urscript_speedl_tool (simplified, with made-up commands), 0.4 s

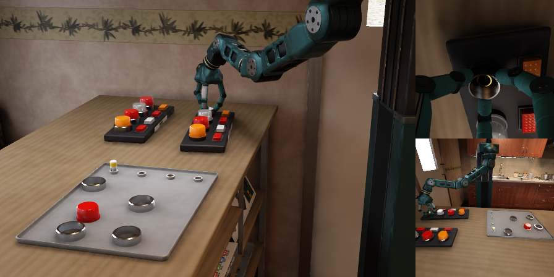R -1 511 1894, -2 100 3, 70 4 -71, 34, tips 0 -25 152, 21 12 153, -23 13 152. Base. Camera 1405, 0 31 95, 100 1 0

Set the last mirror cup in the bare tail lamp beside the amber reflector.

speedl(in_tool([0.000, -0.001, 0.002, -0.04, -0.01, 0.00]), a=5)
rq_move(223)
set_thumb([0.000, -0.003, 0.003])
set_index([0.004, 0.004, 0.003])
set_middle([-0.007, 0.004, 0.002])
set_base([0.000, 0.000, 0.000])
